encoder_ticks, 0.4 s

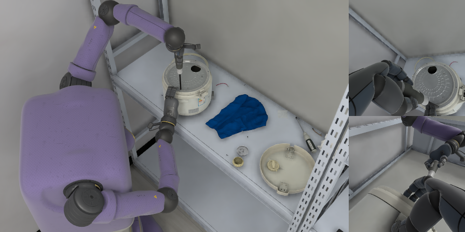R joints 60 -4 -88 82 -75 -30 125, 439 264 145, 46 82 -33, 15 30 94, 52, tips 17 6 106, 26 74 106, 7 74 106. L joints 146 31 -121 94 107 -111 128, 472 269 350, -4 -5 -100, -14 -99 6, 21, tips 17 -21 105, 26 -58 106, 7 -58 106. Torso joints 354. Camera 282 -862 1445, 8 61 -79, 98 -20 -6
2726,2002,1046,2976,1191,1705,3470,52,17,6,106,26,74,106,7,74,106,3713,2397,672,3122,3264,781,3504,21,17,-21,105,26,-58,106,7,-58,106,354

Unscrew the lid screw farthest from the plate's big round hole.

2726,2000,1047,2973,1192,1705,3469,38,19,35,101,26,56,103,7,65,105,3716,2394,676,3110,3265,774,3493,6,21,-57,89,26,-34,95,7,-45,102,354
